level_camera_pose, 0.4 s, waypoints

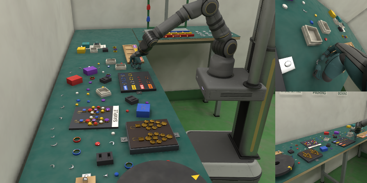R -13 506 1303, 0 100 0, -61 0 79, 8, tips 15 24 91, 15 53 92, 6 37 56. Base. Camera 504, 0 45 90, 100 0 0
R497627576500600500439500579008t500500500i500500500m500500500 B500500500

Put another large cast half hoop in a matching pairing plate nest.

R497625576500600500439500579000t501504499i500497498m500501498
